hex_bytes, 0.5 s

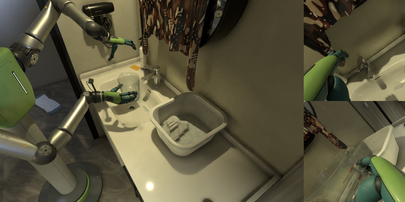R -147 609 771, 66 11 74, 75 -1 -66, 96, tips 14 -13 123, 21 110 123, 4 106 125, -13 104 122, -28 99 105. L -181 489 938, 11 99 11, -84 15 -52, 96, tips 15 36 106, 21 -130 107, 4 -130 108, -13 -131 104, -31 -125 83. Camera 1653, -1 67 74, 100 2 0

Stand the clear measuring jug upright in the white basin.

6DF40D9C1A5D7FF7AB0D8800800800800800800800800800800800800800800800A069FD8FA6BC822719000800800800800800800800800800800800800800800800
